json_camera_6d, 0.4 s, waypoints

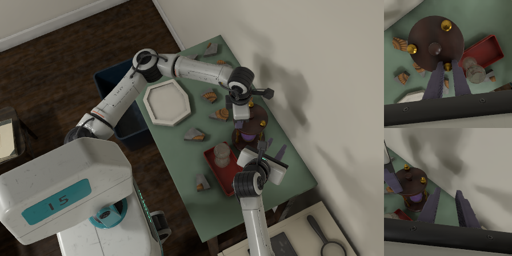R 259 55 1180, 46 -33 83, 85 43 -30, 34. L 159 -22 1320, 8 44 89, 3 90 -44, 18. Base. Camera 1370, -8 -44 -89
{"right": {"position": [0.259, 0.055, 1.180], "rotation": [0.260, -0.837, -0.481, 0.851, 0.434, -0.295], "gripper": 0.034}, "left": {"position": [0.159, -0.022, 1.320], "rotation": [0.997, -0.063, -0.054, 0.033, 0.895, -0.444], "gripper": 0.018}, "base": [0.000, 0.000, 0.000]}

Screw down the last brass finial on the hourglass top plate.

{"right": {"position": [0.259, 0.055, 1.180], "rotation": [0.261, -0.837, -0.481, 0.851, 0.434, -0.295], "gripper": 0.034}, "left": {"position": [0.160, -0.021, 1.321], "rotation": [0.600, 0.697, -0.392, -0.796, 0.568, -0.208], "gripper": 0.000}, "base": [0.000, 0.000, 0.000]}
